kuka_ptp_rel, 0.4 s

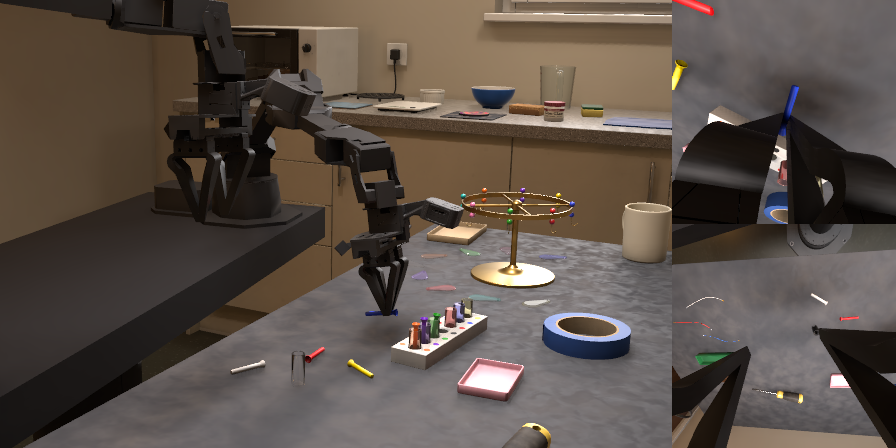R joints 42 3 93 -6 85 39, 350 -236 220, 6 -9 -99, -7 99 -10, 66. L joints 49 58 38 -4 73 48, 483 10 43, 18 -11 -98, 3 99 -11, 5. Camera 789 -1100 433, -32 92 -23, 94 33 1

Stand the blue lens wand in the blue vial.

L: PTP_REL {A1 6.84, A2 -4.28, A3 8.99, A4 -38.49, A5 -6.50, A6 31.37}
L: GRIP(0.0)
